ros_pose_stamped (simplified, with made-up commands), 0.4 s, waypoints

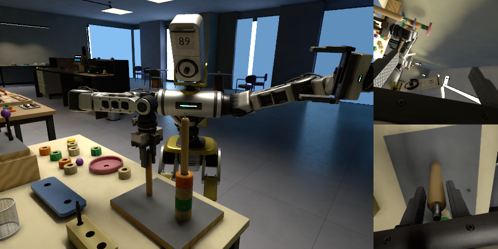R 368 -118 169, 0 0 -100, -87 49 0, 33. L 480 343 499, -1 -100 2, 14 2 99, 110. Base. Camera 1105 89 533, -96 -9 -28, -10 99 2
right_pose: {position: {x: 0.3681, y: -0.1177, z: 0.1691}, orientation: {x: 0.503, y: -0.864, z: -0.001, w: 0.002}}
right_gripper: {position: 0.0327}
left_pose: {position: {x: 0.4796, y: 0.3430, z: 0.4991}, orientation: {x: 0.699, y: 0.045, z: -0.052, w: 0.712}}
left_gripper: {position: 0.1100}
base: {forward: 0.0000, left: 0.0000, turn_left: 0.000}

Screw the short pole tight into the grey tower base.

right_pose: {position: {x: 0.3673, y: -0.1178, z: 0.1684}, orientation: {x: 0.501, y: -0.865, z: -0.001, w: 0.002}}
right_gripper: {position: 0.0151}
